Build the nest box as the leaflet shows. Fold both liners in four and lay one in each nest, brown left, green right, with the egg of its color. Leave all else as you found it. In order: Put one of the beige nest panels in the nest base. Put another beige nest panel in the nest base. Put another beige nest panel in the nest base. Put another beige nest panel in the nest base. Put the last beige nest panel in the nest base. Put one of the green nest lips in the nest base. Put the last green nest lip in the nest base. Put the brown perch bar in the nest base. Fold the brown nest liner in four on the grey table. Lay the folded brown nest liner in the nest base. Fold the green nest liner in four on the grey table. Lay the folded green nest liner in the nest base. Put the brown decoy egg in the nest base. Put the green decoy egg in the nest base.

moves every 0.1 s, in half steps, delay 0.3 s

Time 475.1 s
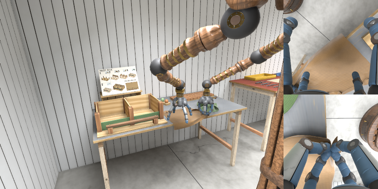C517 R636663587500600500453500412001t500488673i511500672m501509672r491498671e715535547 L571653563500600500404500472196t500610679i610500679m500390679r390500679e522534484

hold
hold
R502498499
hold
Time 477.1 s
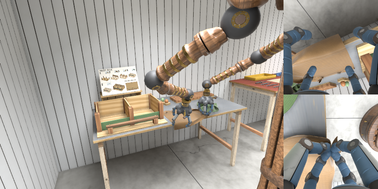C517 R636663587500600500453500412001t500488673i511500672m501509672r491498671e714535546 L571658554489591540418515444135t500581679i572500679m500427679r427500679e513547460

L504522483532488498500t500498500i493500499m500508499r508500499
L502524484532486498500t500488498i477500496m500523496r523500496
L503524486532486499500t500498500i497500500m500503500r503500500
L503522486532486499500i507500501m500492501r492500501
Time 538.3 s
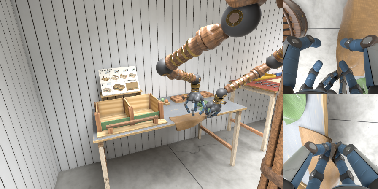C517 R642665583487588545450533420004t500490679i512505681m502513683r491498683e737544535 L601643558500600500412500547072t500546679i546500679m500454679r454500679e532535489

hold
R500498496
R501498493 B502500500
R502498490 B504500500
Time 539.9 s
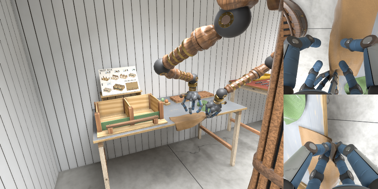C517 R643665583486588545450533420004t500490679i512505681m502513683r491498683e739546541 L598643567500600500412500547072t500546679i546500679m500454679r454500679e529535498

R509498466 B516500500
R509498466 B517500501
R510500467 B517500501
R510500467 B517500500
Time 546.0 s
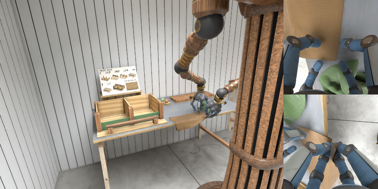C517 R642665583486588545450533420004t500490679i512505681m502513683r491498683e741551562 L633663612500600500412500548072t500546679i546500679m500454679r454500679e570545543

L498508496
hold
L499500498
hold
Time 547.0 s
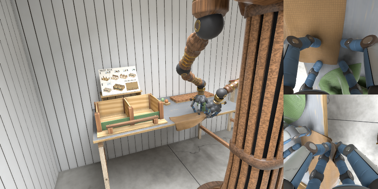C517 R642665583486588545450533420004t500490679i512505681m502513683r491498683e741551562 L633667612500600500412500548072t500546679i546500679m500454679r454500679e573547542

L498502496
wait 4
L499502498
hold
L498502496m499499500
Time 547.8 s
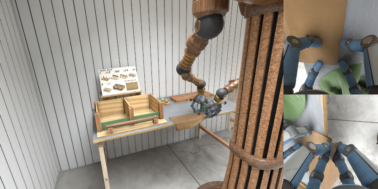C517 R642665583486588545450533420004t500490679i512505681m502513683r491498683e741551562 L633668612500600500412500548072t500546679i546500679m500455679r454500679e573547542

Li500501500
hold
Lm499499501
Lt500498499i498500499m500501500r502500499
Lt500491497i488500496m500511497r512500496
L499502498t500498500i497500500m500502500r502500500
L499502498t500492498i489500497m500512497r511500497
Lt500502502i503500503m500498502r497500503
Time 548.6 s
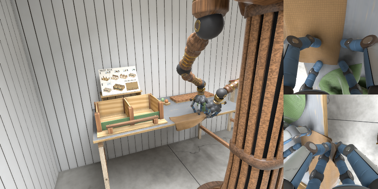C517 R642665583486588545450533420004t500490679i512505681m502513683r491498683e741551562 L633668612500600500412500548071t500545679i545500678m500455678r454500678e574547542

L498502496t500496499i494500499m499506499r506500499
Lt500489496i484500494m499516494r516500494
hold
L499500498i489500496r511500496
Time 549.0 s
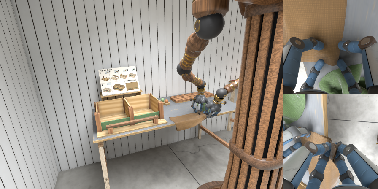C517 R642665583486588545450533420004t500490679i512505681m502513683r491498683e741551562 L633668612500600500412500548056t500538677i537500677m501463677r463500677e574547541

L501500497t500499501i500500501m500501501r500500501
Lt500502503i505500504m500495504r495500504
L500500496t500504503i507500504m500494504r493500504
Li506500503m500495503r494500503
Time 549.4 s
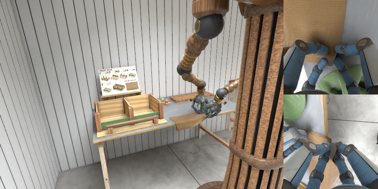C517 R642665583486588545450533420004t500490679i512505681m502513683r491498683e741551562 L633669612500600500412500548032t500528674i522500672m500477672r477500672e574547541

L498502496t500504502i505500502m500495503r496500502
Li504500502m500495503r497500502
Lt500505503i506500503m500492504r496500502
L500504496t500507503i509500503m500490504r494500502
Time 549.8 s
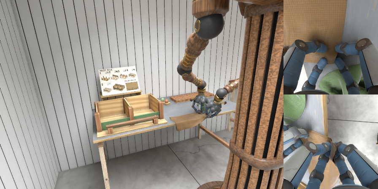C517 R642665583486588545450533420004t500490679i512505681m502513683r491498683e741551562 L634669612500600500412500548036t500529676i527500675m500474675r471500676e575547541

L500504496t500508503i509500503m500489504r493500502
Lt500508503i509500503m499489504r493500502
L498504494t500508502i509500503m499488503
L498504494t500505502i507500503m499490504r497500501
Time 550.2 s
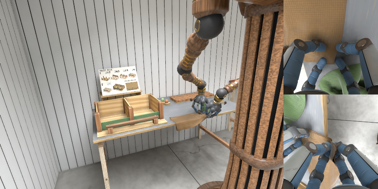C517 R642665583486588545450533420004t500490679i512505681m502513683r491498683e741551562 L634668612500600500412500548041t500532677i531500677m501471676r467500678e575547541

L498504496t500504502m499491504
L500502496t500502501i503500502m499495502r500499500
Lt500489496i485500494m499513495r518500493
Lt500477489i469500484m499529485r534500483
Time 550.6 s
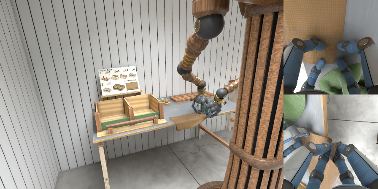C517 R642665583486588545450533420004t500490679i512505681m502513683r491498683e741551562 L634668612500600500412500548050t500536678i534500678m501467677r463500679e575547542

L500502496t500472484i461500476m500538477r540500476
Lt500480489i473500483m500528483r527500483
L498500496t500492497i488499494m499515492r513499493
Lt500497500i494499499m499508497r506498498
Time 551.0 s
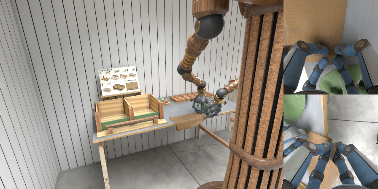C517 R642665583486588545450533420004t500490679i512505681m502513683r491498683e741551562 L634669612500600500412500548016t500519671i514500668m501484669r486500669e575547541

L499502498t500500502i499499502m499504500r502498501
Lt500503503i503499503m499499502r497498503
Lt500505504i506499505m499497504r495498504
Lt500505503i507499504m499496503r495499503
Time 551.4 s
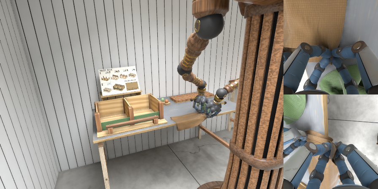C517 R642665583486588545450533420004t500490679i512505681m502513683r491498683e741551562 L634669611500600500412500548011t500516671i511501669m501486670r488502669e575548541

L500502496t500506503i509499505m499492505r492499504
Lt500508503i512499505m499488506r489500505
Lt500508504i511499505m499488506r489500505
Lt500509504i511499504m499488505
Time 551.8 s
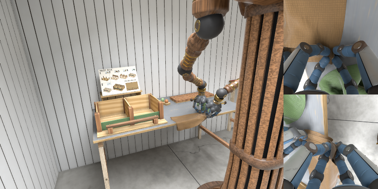C517 R642665583486588545450533420004t500490679i512505681m502513683r491498683e741551562 L635669612500600500412500548018t500521675i517501673m501484672r483500674e576548541

Lt500508504i510500504m499488505r495500502
Li509500504m499489505r496500502
Lt500507503i509500504m499489505r496500502
Lt500507503m499489505r496500501
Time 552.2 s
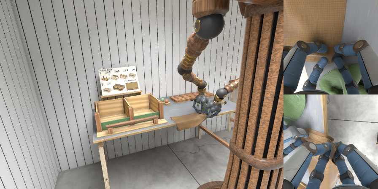C517 R642665583486588545450533420004t500490679i512505681m502513683r491498683e741551562 L635668612500600500412500548031t500526677i526500677m501476676r473500678e575547541

Lt500502501i504500502m499495502r501500500
L500506494t500493497i491500496m500508497r512500495
Lt500486493i481500490m500518491r523500489
L498504496t500482491i475500487m500524487r526500486
Lt500483490i476500485m500524484r524500484
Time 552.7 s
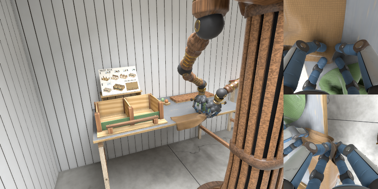C517 R642665583486588545450533420004t500490679i512505681m502513683r491498683e741551562 L635668612500600500412500548035t500528679i528500678m500474677r471500679e575547542

L498498496t500486492i479500487m499523485r520497486
L500502496t500489494i483500490m499520488r515497490
Lt500492496i486500492m499517490r512497493
Lt500493497i488500494m499515492r510497495
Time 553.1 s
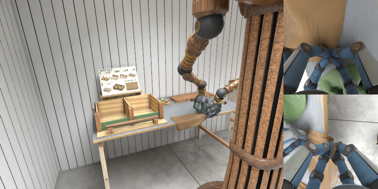C517 R642665583486588545450533420004t500490679i512505681m502513683r491498683e741551562 L635669611500600500412500548010t500515672i513500671m501485672r490503670e575548541

L499502498t500495498i491500496m499512494r507497497
L499504498t500498500i495500498m499509497r503497499
Lt500500501i499500500m499504499r499497501
Lt500498500i496500499m499507497r502497499
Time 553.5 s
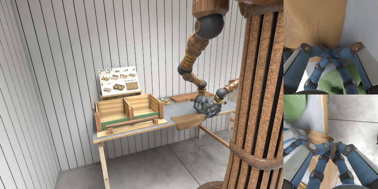C517 R642665583486588545450533420004t500490679i512505681m502513683r491498683e741551562 L635669611500600500412500548011t500515673i513500672m501485673r490503671e576548541

Lr503497499
L500502496t500493496i489499494m499513493r509497494
Lt500486492i480499488m499522486r518497488
Lt500482488i474499482m499529480r525497482
Lt500479486i471499478m499532476r527497479
L501504497i470500478r527497479
hold
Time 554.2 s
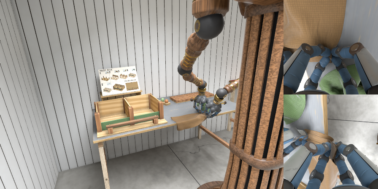C517 R642665583486588545450533420004t500490679i512505681m502513683r491498683e741551562 L635669611500600500412500548010t500514674i513500673m501485674r490503672e576548541

L500502496m499533476
hold
Lt500479485
Lr527497478
hold
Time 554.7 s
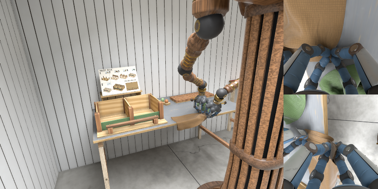C517 R642665583486588545450533420004t500490679i512505681m502513683r491498683e741551562 L635669611500600500412500548009t500514674i513500673m501485674r491503672e576548541

L503502497
hold
hold
L500504496
hold
L500502496
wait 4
L500500496
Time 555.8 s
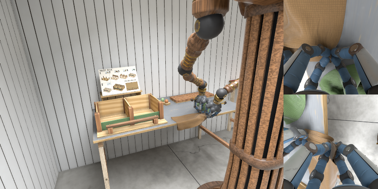C517 R642665583486588545450533420004t500490679i512505681m502513683r491498683e741551562 L635669611500600500412500548009t500514674i513500673m501486674r491503672e576548541

R499494498 L500496496
R499490498 L500492496i470500477
R498488496 L499486498
R500486496 L499480498
R500484496 L498478496
R500482496 L498480496
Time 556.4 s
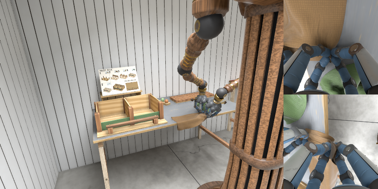C517 R642664583486588545450533420004t500490679i512505681m502513683r491498683e741551562 L636668611500600500412500548009t500514674i513500673m501486674r491503672e575548541

R500480496 L497478499
R500480496 L496474500500498500500
R500480496 L496472500
R500480494 L496472500
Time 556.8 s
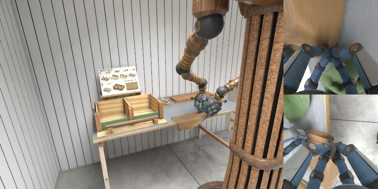C517 R643661583486588545450533420004t500490679i512505681m502513683r491498683e742549563 L636664611500600500412500548009t500514674i513500673m501486674r491503672e572546542

R500482494 L497476499
R500486494 L496480500
R500492494 L497486499
L497490499
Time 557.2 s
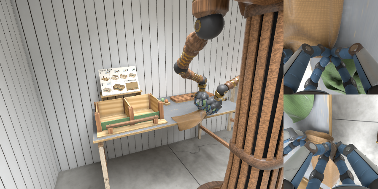C517 R643657582486588545450533420004t500490679i512505681m502513683r491498683e744547564 L635658611500600500412500547009t500514674i513500673m501486674r491503672e569544543

R500498496
hold
L498498501
hold
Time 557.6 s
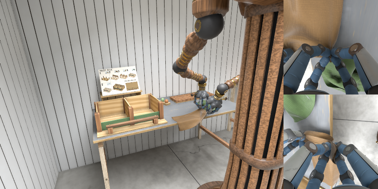C517 R643655582486588545450533420004t500490679i512505682m502513683r491498683e744546564 L635656611500600500412500547009t500514674i513500673m501486674r491503672e567544543

hold
hold
R498496494 L497494499
R495492493 L495490498
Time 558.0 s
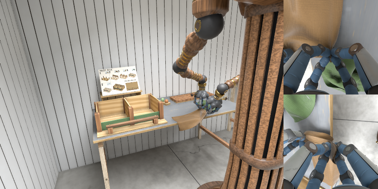C517 R643655582486588545450533420004t500490679i512505682m502513683r491498683e744546564 L635656611500600500412500547009t500514674i513500673m502486674r491503672e567544543

R489482494 L488480498e487488505
R482470494 L480468498e474484506
R476460495499500498500 L472458496e465482504
R471454493 L469452494e460482502
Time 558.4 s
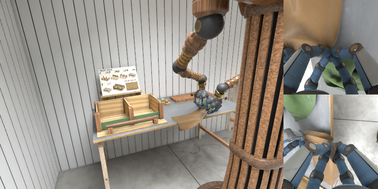C517 R642654582486588545450533420004t500490679i512505681m502513683r491498683e744546564 L634655611500600500412500547009t500514674i513500673m501486674r491503672e566543543

R469450494 L469448494e460480502
R469450494497500499500 L469450494e461480501
R469448494 L469450494
R467448494 L467446494500502500500
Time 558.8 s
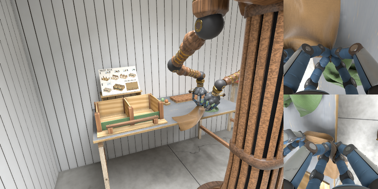C517 R637645582487588545450533420004t500490679i512505681m502513683r491498683e741545567 L629646610500600500412500547009t500514674i513500673m501486674r491503672e557540544

R465446495499498498500 L465442495
R463442494 L463440494
R463438494497500499500 L461438495e459470500
R460438493 L460438493e458468498
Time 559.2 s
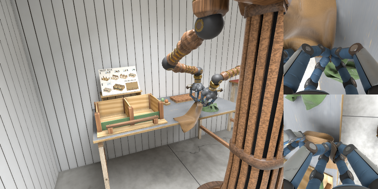C517 R630634581487589544450532419004t500490679i512505681m502513683r491498683e737543571 L622635609500600501412500548009t500514674i513500673m501486674r491503672e547535544

R460438493 L460436493e459470496
R460438493499500498500 L460436493e463472494
R460438493497500499500 L461436495e463470494
R460438493 L461436495e465470495
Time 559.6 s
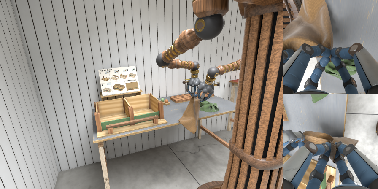C517 R622621580487590542451531419004t500490679i512505681m502513683r491498683e731540575 L614622608500600501412500548009t500514674i513500673m501486674r491503672e536529543

R464438491 L463436494e467470494
R466436492 L465434493e470468495
R471434493497500499500 L470432495e472466496
R475430493 L474430496e478466499
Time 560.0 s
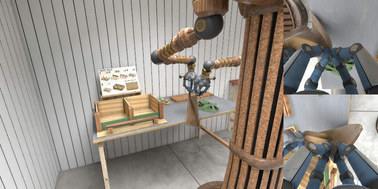C517 R613608579488590541451530418004t500490679i512505681m502513683r491498683e722538580 L606608607500600501412500548009t500514674i513500673m501486674r491503672e527523541

R480430493 L478428494e480466498
R480430493 L481428495e482466499
R481430495e468466522 L479428496e485466500
R480430493e465432534 L479428496e484466498
